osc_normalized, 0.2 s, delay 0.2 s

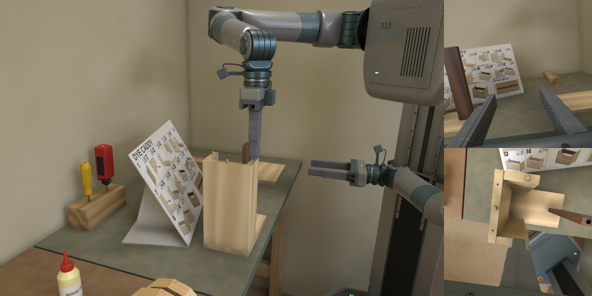R 557 -62 276, 0 1 -100, -74 -67 -1, 0. L 233 -185 137, 67 -74 -1, -74 -67 0, 76. Base. Camera 1007 619 538, -44 -85 -30, -89 46 0

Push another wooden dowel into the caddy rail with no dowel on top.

[-0.001, 0.001, -0.003, 0.000, 0.000, 0.000, 1.00, 0.000, 0.000, 0.000, 0.000, 0.000, 0.000, -0.18, 0.000, 0.000, 0.000]
